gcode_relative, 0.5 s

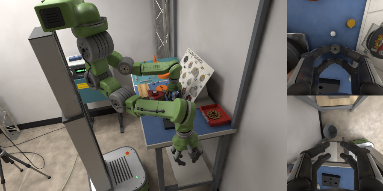R 286 -576 131, 10 -2 -99, -97 24 -10, 25, tips 18 -20 146, 18 21 147, -18 21 147, -18 -20 147. L 527 -74 18, -1 0 -100, 97 -23 -1, 20, tips 19 18 146, 18 -18 146, -18 -6 142, -18 7 143. Base. Camera 9 -951 759, 27 79 -56, 92 -38 -11

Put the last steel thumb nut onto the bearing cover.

T2 G91 G1 X-5.8 Y4.3 Z66.7 A0.0 B-0.4 C8.2 S5.3
